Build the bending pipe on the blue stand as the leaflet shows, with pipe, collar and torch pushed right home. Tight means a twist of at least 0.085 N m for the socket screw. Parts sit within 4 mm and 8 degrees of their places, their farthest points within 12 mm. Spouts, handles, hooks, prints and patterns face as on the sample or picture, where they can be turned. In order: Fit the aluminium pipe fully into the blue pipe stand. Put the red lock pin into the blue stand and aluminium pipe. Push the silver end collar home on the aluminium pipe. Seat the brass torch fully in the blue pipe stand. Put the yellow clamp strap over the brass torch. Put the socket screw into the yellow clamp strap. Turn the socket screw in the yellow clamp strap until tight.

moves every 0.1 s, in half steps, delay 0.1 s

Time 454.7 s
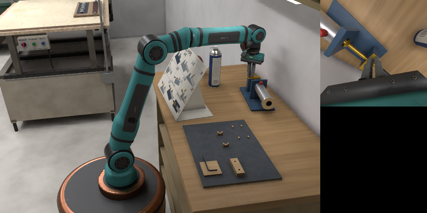C529 R615687667500600500421500561009

R498498499498626499500
R498500499499626497500
R501500498501626498500
R500500498500626498500
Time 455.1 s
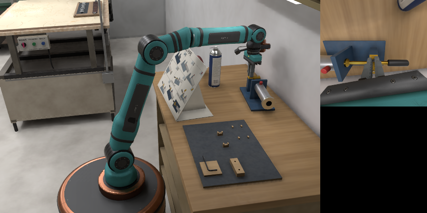C529 R615687667500600500484500599008

R500500498500626500500
R500500498500626500500
R497500499500626500500
R497500499500622500500
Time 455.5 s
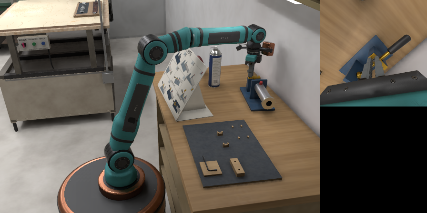C529 R615687666500600500556500583009

R497500500500602500500
R498500499500576500500
R498500499500544500500
hold
